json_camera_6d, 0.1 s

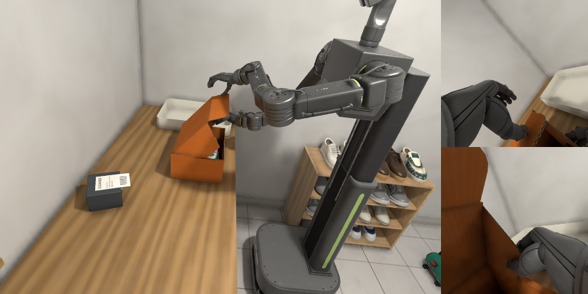R -34 -135 1244, -94 33 -1, -25 -71 66, 0, tips 11 32 104, 17 44 106, 3 42 105, -10 38 101, -24 40 92. L -11 -253 1132, -48 62 62, 75 66 -9, 51, tips 12 -11 104, 17 -74 105, 3 -75 105, -10 -75 102, -23 -77 91. Base. Camera 704, 11 -85 -52
{"right": {"position": [-0.034, -0.135, 1.244], "rotation": [-0.214, -0.626, -0.750, -0.254, -0.706, 0.661], "gripper": 0.000, "thumb": [0.011, 0.032, 0.104], "index": [0.017, 0.044, 0.106], "middle": [0.003, 0.042, 0.105], "ring": [-0.010, 0.038, 0.101], "little": [-0.024, 0.040, 0.092]}, "left": {"position": [-0.011, -0.253, 1.132], "rotation": [0.464, -0.426, 0.777, 0.748, 0.658, -0.085], "gripper": 0.051, "thumb": [0.012, -0.011, 0.104], "index": [0.017, -0.074, 0.105], "middle": [0.003, -0.075, 0.105], "ring": [-0.010, -0.075, 0.102], "little": [-0.023, -0.077, 0.091]}, "base": [0.000, 0.000, 0.000]}

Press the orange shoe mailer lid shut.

{"right": {"position": [-0.035, -0.137, 1.242], "rotation": [-0.207, -0.626, -0.751, -0.252, -0.708, 0.660], "gripper": 0.000, "thumb": [0.016, 0.054, 0.094], "index": [0.015, 0.021, 0.094], "middle": [0.003, 0.041, 0.104], "ring": [-0.010, 0.038, 0.101], "little": [-0.024, 0.039, 0.092]}, "left": {"position": [-0.017, -0.225, 1.149], "rotation": [0.463, -0.426, 0.777, 0.748, 0.658, -0.085], "gripper": 0.061, "thumb": [0.013, -0.001, 0.104], "index": [0.017, -0.074, 0.105], "middle": [0.003, -0.074, 0.105], "ring": [-0.011, -0.075, 0.102], "little": [-0.024, -0.076, 0.092]}, "base": [0.000, 0.000, 0.000]}
